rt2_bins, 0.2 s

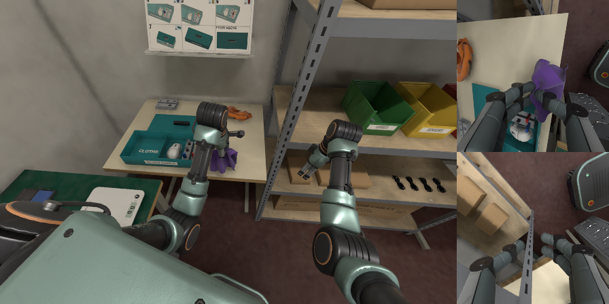R 616 -108 894, 7 13 -99, -93 36 -2, 26, tips 0 -22 145, 12 21 147, -12 21 146. L 550 218 957, 34 2 -94, -89 -31 -33, 0, tips 0 11 144, 12 -5 146, -12 -4 146. Base. Head 22 50. Camera 127 28 1490, 59 24 -77, 37 -93 0

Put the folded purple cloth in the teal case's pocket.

0 128 128 128 128 128 128 202 128 128 128 128 128 128 128 128 128 108 152 134 132 114 130 255 128 128 128 128 128 128 128 128 128 128 128 128 128 128
